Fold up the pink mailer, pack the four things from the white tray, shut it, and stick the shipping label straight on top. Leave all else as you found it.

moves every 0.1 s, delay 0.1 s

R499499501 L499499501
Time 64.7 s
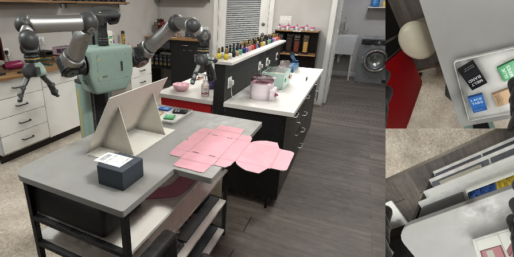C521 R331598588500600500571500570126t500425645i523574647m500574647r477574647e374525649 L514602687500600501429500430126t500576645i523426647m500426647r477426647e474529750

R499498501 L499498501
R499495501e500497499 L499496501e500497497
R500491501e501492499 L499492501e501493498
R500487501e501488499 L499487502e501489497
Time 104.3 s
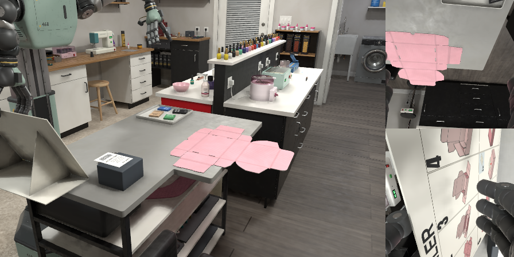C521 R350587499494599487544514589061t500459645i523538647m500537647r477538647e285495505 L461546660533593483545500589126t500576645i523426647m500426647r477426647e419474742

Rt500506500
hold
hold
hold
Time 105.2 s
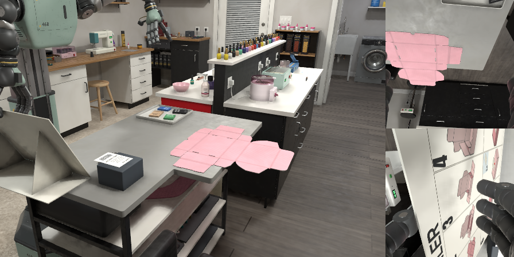C521 R350588499494599487544514589058t500462645i523538647m500538647r477538647e286495505 L461546660533593483545500589126t500576645i523426647m500426647r477426647e419474742

Rt500484500i500511500m500511500r500511500
Rt500482499i500511500m500511500r500510500
Rt500485499i500507500r500507500
Rt500492499
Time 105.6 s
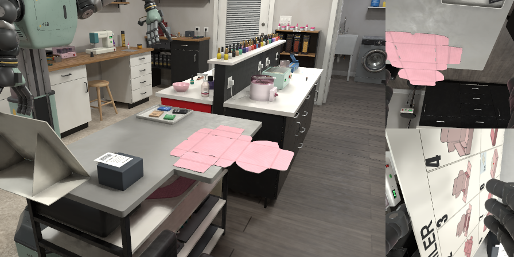C521 R350588499494599487544514589087t500446645i523550647m500550647r477550647e285495505 L461546660533593483545500589126t500576645i523426647m500426647r477426647e419474742

Rt500501500
Rt500504501
Rt500504501
hold
Rt500502500
Rt500501500
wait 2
R497500497t500503500i500497500m500497500r500497500
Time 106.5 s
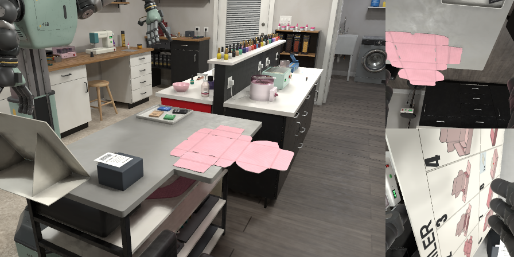C521 R350588499494599487544514589090t500445645i523552647m500553647r477552647e286495505 L461546660533593483545500589126t500576645i523426647m500426647r477426647e419474742

R496501494499500501500t500505500i500496500m500496500r500496500
R495502492498500501500r500496500
R495502492t500504500i500496500m500496500r500496500
R495502492499500501500i500496500m500496500r500496500
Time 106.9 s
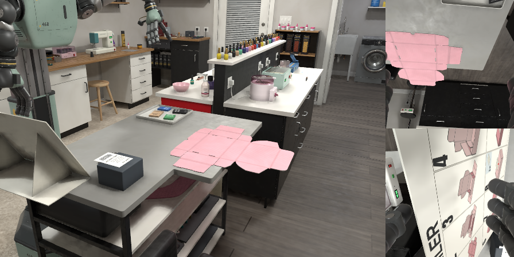C521 R348589496493599486544516589082t500450645i523548647m500549647r477548647e285496505 L461546660533593483545500589126t500576645i523426647m500426647r477426647e419474742

R495502493498501501500t500502500i500496500m500496500r500496500 L499499501
R497501496t500503500i500496500m500496500r500495500
Rt500503500i500496500m500495500r500495500
Rt500504500i500495500m500495500r500495500
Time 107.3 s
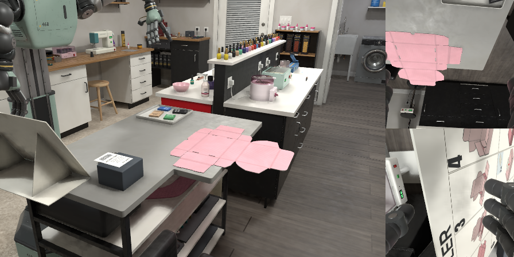C521 R347589493492598484544518588076t500451645i523544647m500545647r477544647e285496505 L461546660533593483545500589126t500576645i523426647m500426647r477426647e419474742

Rt500504500i500495500m500495500r500495500
Rt500504500i500495500m500495500r500495500
Rt500504500i500495500m500495500r500495500
Rt500505500i500495500m500495500r500495500
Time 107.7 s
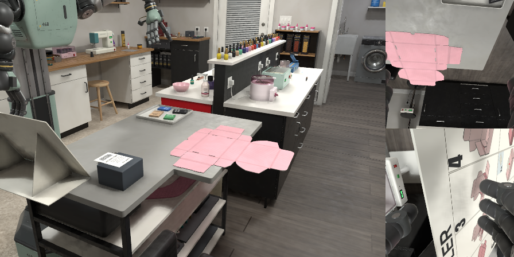C521 R347589493492598484544518588065t500456645i523538647m500539647r477538647e285496505 L461546660533593483545500589126t500576645i523426647m500426647r477426647e419474742

Rt500505500i500495500m500495500r500495500
Rt500505500i500495500m500495500r500495500
Rt500505500i500495500m500495500r500495500
Rt500505500i500494500m500495500r500495500
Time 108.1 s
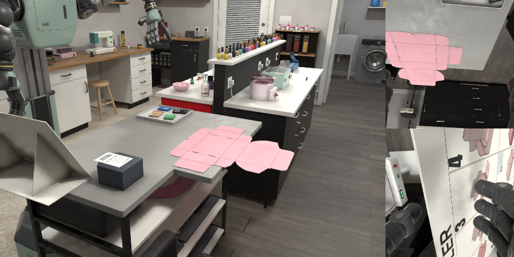C521 R347589493492598484544518588056t500460645i523533647m500534647r477533647e285496505 L461546660533593483545500589126t500576645i523426647m500426647r477426647e419474742

Rt500505500i500494500m500494500r500494500
Rt500505500i500494500m500494500r500494500
Rt500505500i500494500m500494500r500494500
Rt500505500i500494500m500494500r500494500
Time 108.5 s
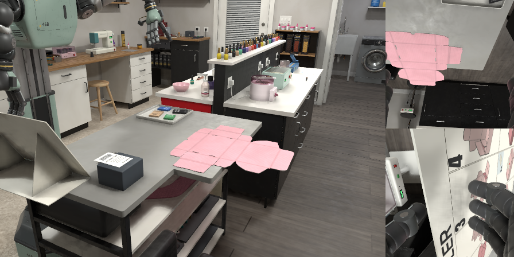C521 R347589493492598484544518588045t500465645i523527647m500527647r477526647e285496505 L461546660533593483545500589126t500576645i523426647m500426647r477426647e419474742

Rt500505500i500494500m500494500r500494500
Rt500505500i500494500m500494500r500494500
Rt500505500i500494500m500494500r500494500
Rt500505500i500494500m500494500r500494500
